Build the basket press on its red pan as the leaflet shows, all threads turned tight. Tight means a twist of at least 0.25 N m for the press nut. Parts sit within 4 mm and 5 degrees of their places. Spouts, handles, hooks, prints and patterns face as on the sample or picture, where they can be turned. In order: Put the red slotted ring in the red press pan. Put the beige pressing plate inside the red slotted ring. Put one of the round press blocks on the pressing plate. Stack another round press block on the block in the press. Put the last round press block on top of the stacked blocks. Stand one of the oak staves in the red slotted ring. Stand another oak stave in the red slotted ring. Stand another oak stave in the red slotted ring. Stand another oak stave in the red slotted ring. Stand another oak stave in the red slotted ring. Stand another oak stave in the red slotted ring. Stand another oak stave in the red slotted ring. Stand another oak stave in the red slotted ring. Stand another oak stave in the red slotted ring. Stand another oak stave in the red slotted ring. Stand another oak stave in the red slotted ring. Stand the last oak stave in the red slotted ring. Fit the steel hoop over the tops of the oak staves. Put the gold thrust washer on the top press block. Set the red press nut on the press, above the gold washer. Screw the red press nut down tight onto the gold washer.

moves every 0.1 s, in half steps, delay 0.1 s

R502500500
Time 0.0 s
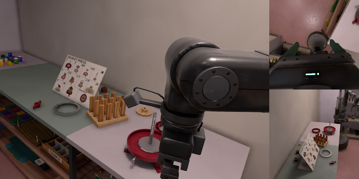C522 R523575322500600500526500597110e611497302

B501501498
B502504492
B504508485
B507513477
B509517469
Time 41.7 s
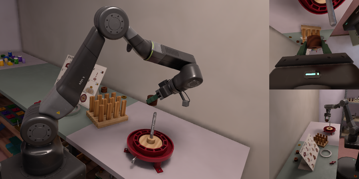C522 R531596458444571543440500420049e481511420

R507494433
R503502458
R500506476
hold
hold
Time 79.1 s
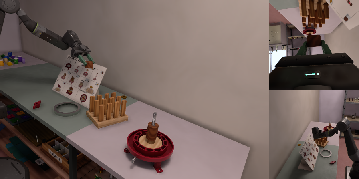C522 R441585541564556448563500578049e332509536

R500516394
R498518398
R497518416
R497518434
R497518458
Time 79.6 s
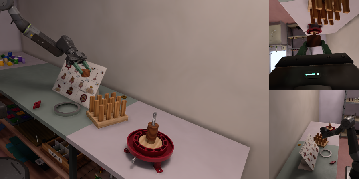C522 R441590515565556449562500579049e331506524

R498514478
R498508494
hold
hold
hold
hold
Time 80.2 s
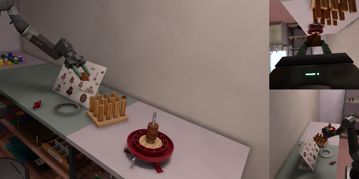C522 R441593511565556449562500579049e333506522

hold
R496496500
R496496502
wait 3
B500498500
B500492500
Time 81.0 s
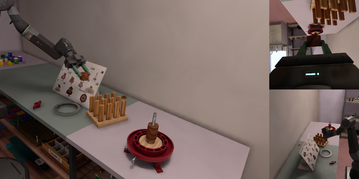C522 R441593511565556449562500579049e333506522

B500483500
B500474501
B500465501
B501458501
B501451501
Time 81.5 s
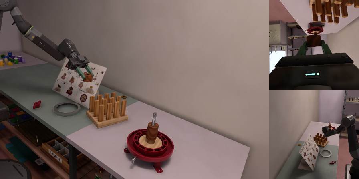C522 R449592505565556449562500579049e341506516

B500444501
B500439501
B500435502
B501432502
B501429502
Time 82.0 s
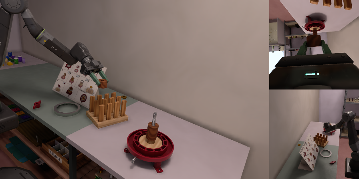C522 R470593489565556449562500579049e364506497

B501428501
B500428501
B500430501
B501432502
B501435502
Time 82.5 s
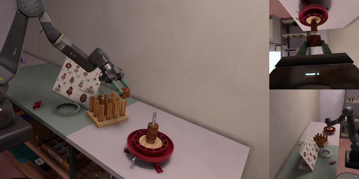C522 R503593465565556449561500579049e394506475

B501440502
B500446501
B500452501
B500459501
B500467501
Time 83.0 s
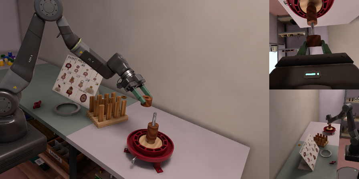C522 R527593447566556450561500580049e418506456

B500476500
B500484500
hold
hold
hold
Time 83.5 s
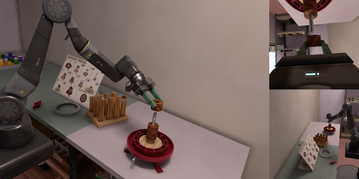C522 R537593441566556450560500580049e428506449

hold
hold
hold
hold
R496504496
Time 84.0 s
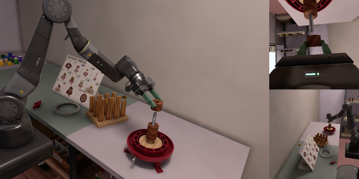C522 R536593441566556450560500580049e428506449

R495510492500500498500
R497514492
R498518494
R496528498
R496538500
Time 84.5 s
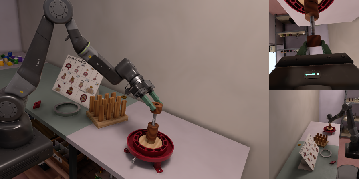C522 R536595440566556450561500580049e429507449

R498550500
R498558500
R498550500
R498536500
R498524500
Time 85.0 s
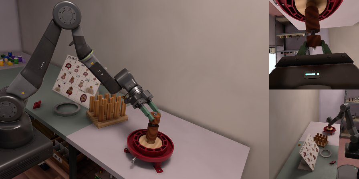C522 R536609439566556450561500580049e437511450

R498516498
R498508498
hold
hold
R498498500
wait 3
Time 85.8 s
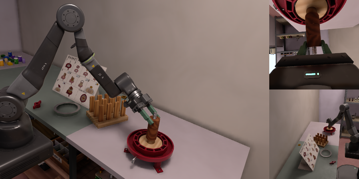C522 R536613439566555450560500580049e439513451

R498498500500500500521
hold
hold
hold
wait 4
R496494498
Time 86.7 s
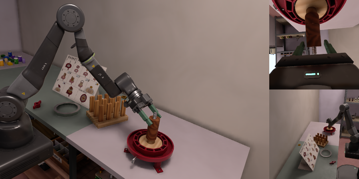C522 R536613439566556450560500580070e440513451

R496484500
R492474503500502500500
R483470509502504500500
R473470516502510504500
R464478521507518507500
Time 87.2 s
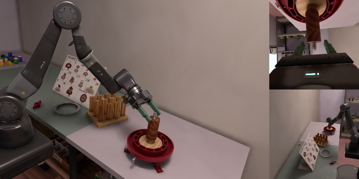C522 R535609440565556449562500579070e436511451

R460488523509528509500
R456492524511532511500
R454494528513534511464
R454494528513534511500
R454498528513534511500
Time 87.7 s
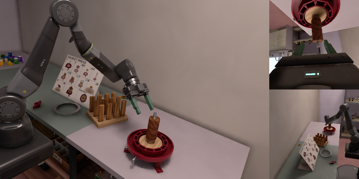C522 R524605447545567440580499559070e431509457

R454500528515534509500
R454500528515534507500
R454500530517534507500
R454504530517536507500
R456506530516534505500
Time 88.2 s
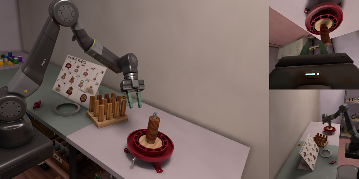C522 R513605454523576440594500535034e429510462

R456508530516534505500
R456508530516534503500
R458510531516534503500
R458512531518534501500
R458512531518534499500
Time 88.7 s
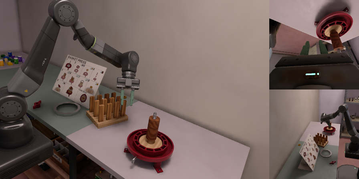C522 R502608463502585448600500504034e428510463

R458512531518534499500
R460512531518534499500
R460512531518534497500
R460512531516534495500
R461512533516534495500
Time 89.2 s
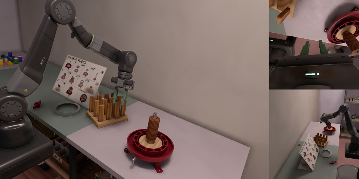C522 R491612472489593466595500470034e425508463

R463512533516534495500
R465510533515534493500
R465510533515534491500
R465510533515534489500
R464512531515534489500
